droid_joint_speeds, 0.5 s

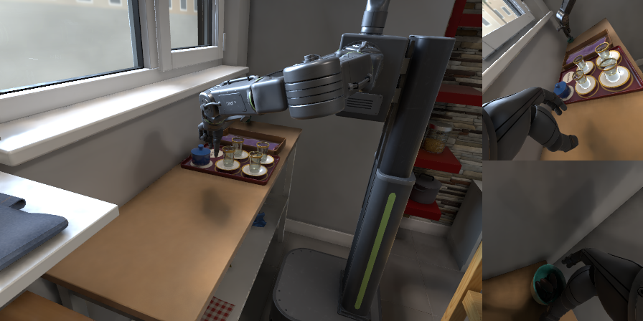R joints 65 54 -89 66 39 -62 96, 591 -494 53, 6 -4 -100, 47 -88 6, 81, tips 13 -10 103, 20 88 105, 5 89 105, -8 34 55, -18 33 50. L joints 93 82 -111 117 100 -40 -29, 432 281 161, 0 -1 -100, -57 82 -1, 44, tips 12 -11 105, 20 -68 105, 6 -67 105, -9 -34 55, -18 -33 50. Torso joints 746. Base. Camera 92 1026 514, 29 -86 -43, -94 -34 5

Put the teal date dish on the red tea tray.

[-0.01, -0.05, 0.01, -0.09, 0.01, 0.04, -0.03, 0.00, 0.000, 0.000, 0.000, 0.000, 0.000, 0.000, 0.000, 0.000, 0.000, 0.000, 0.000, 0.000, 0.000, 0.000, 0.000, 0.00, 0.00, 0.00, 0.00, 0.00, 0.00, 0.00, 0.45, 0.000, 0.000, 0.000, 0.000, 0.000, 0.000, 0.000, 0.000, 0.000, 0.000, 0.000, 0.000, 0.000, 0.000, 0.000, 0.000, 0.000, 0.000, 0.000]
